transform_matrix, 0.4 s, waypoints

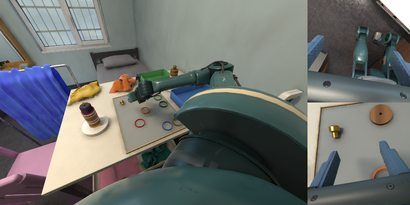R 489 -367 99, 68 -20 -71, -28 -96 0, 67. L 351 225 343, 0 0 -100, 0 -100 0, 110. Base. Head -50 41. Camera 84 -64 488, 49 -58 -65, -76 -65 0
right matrix: 0.678 -0.277 0.681 0.489 -0.195 -0.961 -0.197 -0.367 0.709 0.001 -0.706 0.099; gripper: 0.067
left matrix: 1.000 0.000 0.000 0.351 0.000 -1.000 -0.001 0.225 0.000 0.001 -1.000 0.343; gripper: 0.110
base: 0.000 0.000 0.000
head: -0.868 0.711

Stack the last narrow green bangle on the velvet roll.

right matrix: 0.524 -0.670 0.527 0.469 -0.467 -0.743 -0.480 -0.444 0.712 0.005 -0.702 0.079
left matrix: 1.000 0.000 0.000 0.351 0.000 -1.000 0.000 0.225 0.000 0.000 -1.000 0.343
head: -0.866 0.711
